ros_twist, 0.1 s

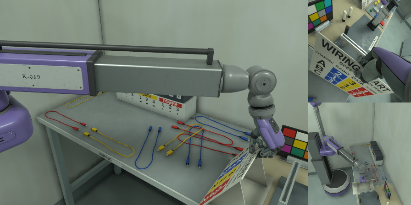R 576 -604 952, -5 37 -93, 14 -92 -38, 1, tips 14 37 122, 23 53 121, 7 53 123, -8 28 64, -17 31 57. Base. Camera -43 -806 1423, 62 63 -46, 70 -71 -2

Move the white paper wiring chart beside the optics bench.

twist: {linear: {x: 0.000, y: 0.000, z: 0.000}, angular: {x: 0.00, y: 0.00, z: 0.00}}
gripper: {position: 0.000}
thumb: {thumb_x: -0.004, thumb_y: -0.010, thumb_z: 0.006}
index: {index_x: 0.000, index_y: 0.000, index_z: 0.000}
middle: {middle_x: -0.001, middle_y: 0.011, middle_z: 0.002}
ring: {ring_x: 0.009, ring_y: 0.000, ring_z: -0.009}
little: {little_x: 0.000, little_y: 0.000, little_z: 0.000}
cmd_vel: {linear: {x: 0.000, y: 0.000}, angular: {z: 0.00}}
